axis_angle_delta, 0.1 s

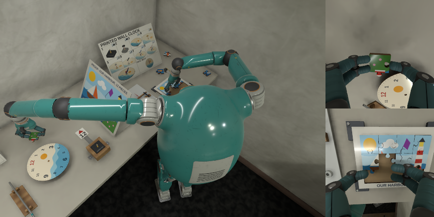R 433 14 46, 13 5 -99, 64 -77 5, 45, tips 0 -32 130, 12 30 131, -12 30 131. L 183 821 56, 0 2 -100, -13 -99 -2, 37, tips 0 28 130, 12 -27 131, -12 -26 131. Base. Camera -486 329 1077, 58 -17 -80, -20 -98 7

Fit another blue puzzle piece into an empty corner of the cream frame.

right position: 0.1 0.1 0.0; rotation: -0.67 0.74 0.01 0.3; gripper: 4.5; thumb: 0.0 0.0 0.0; index: 0.0 -0.1 0.0; middle: 0.0 0.0 0.0
left position: 0.1 0.1 -0.2; rotation: -1.00 -0.05 -0.08 0.2; gripper: 2.2; thumb: 0.0 -0.6 -0.2; index: 0.0 0.5 -0.1; middle: 0.0 0.3 -0.1
base: 0.0 0.0 0.0
